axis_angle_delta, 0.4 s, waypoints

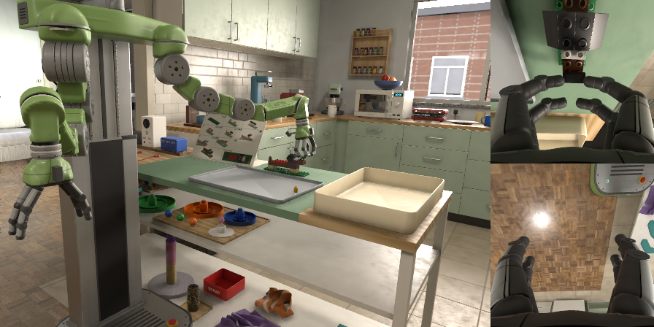R 353 -394 97, 0 0 -100, 0 100 0, 126, tips 18 -74 147, 18 74 147, -18 74 147, -18 -74 147. L 382 751 87, 22 1 -98, -4 100 0, 25, tips 18 23 131, 18 -19 131, -18 -15 129, -18 14 129. Base. Camera 1162 -743 407, -59 78 -21, 79 61 3

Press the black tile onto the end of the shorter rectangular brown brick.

right position: 0.0 0.0 0.0; rotation: 0.72 -0.69 -0.01 0.1
left position: -0.1 -0.2 -0.3; rotation: -0.03 0.92 -0.39 1.3; gripper: 1.0; thumb: 0.0 -0.3 -0.1; index: 0.0 0.5 -0.2; middle: 0.0 0.0 0.0; ring: 0.0 0.0 0.0
base: 0.0 0.0 0.0
